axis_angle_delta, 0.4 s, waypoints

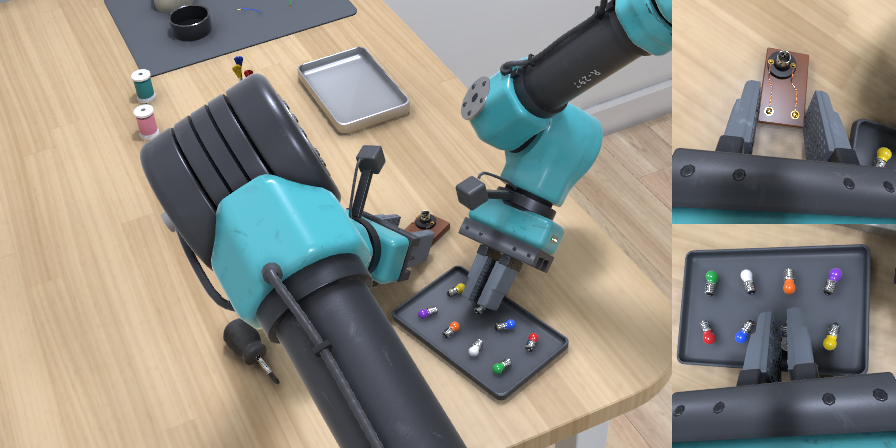R 596 -7 27, -35 67 -66, 89 46 0, 10. L 723 28 23, 39 -75 -53, -89 -46 0, 39. Camera -116 383 873, 71 -23 -67, -39 -92 -9

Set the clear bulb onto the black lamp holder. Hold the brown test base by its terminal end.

right position: 0.3 0.0 1.9; rotation: 0.04 -0.71 0.71 5.4; gripper: 0.7
left position: 0.0 0.0 0.0; rotation: -0.95 0.32 -0.03 0.1; gripper: 3.1
